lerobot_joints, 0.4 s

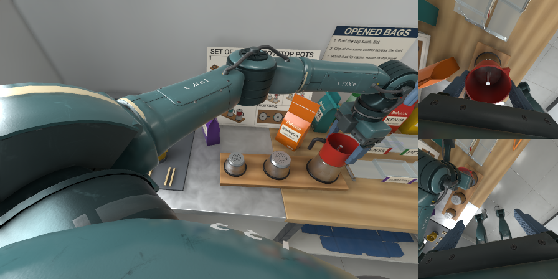R joints 121 17 -99 77 -62 97 -121, 475 -54 377, 0 0 -100, 0 -100 0, 110. L joints 87 4 -92 47 -91 85 6, 593 35 139, 2 -2 -100, -61 -79 0, 82. Torso joints 390. Base. Head 45 47. Camera 83 56 538, 48 48 -73, 71 -71 0
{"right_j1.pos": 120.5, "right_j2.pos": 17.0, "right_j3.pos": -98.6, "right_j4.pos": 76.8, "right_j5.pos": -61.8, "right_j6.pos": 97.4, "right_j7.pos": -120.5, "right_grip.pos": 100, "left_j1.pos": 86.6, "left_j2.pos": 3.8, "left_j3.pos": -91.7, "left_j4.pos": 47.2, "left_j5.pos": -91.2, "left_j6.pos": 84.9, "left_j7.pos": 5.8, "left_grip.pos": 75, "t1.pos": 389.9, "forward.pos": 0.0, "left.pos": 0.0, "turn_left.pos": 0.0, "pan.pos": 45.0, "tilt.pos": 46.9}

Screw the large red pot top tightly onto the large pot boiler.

{"right_j1.pos": 120.4, "right_j2.pos": 16.7, "right_j3.pos": -98.6, "right_j4.pos": 76.0, "right_j5.pos": -61.8, "right_j6.pos": 97.6, "right_j7.pos": -121.0, "right_grip.pos": 100, "left_j1.pos": 85.2, "left_j2.pos": 3.2, "left_j3.pos": -92.6, "left_j4.pos": 46.1, "left_j5.pos": -91.3, "left_j6.pos": 83.8, "left_j7.pos": -39.8, "left_grip.pos": 66, "t1.pos": 388.9, "forward.pos": 0.0, "left.pos": 0.1, "turn_left.pos": 0.0, "pan.pos": 45.0, "tilt.pos": 46.9}
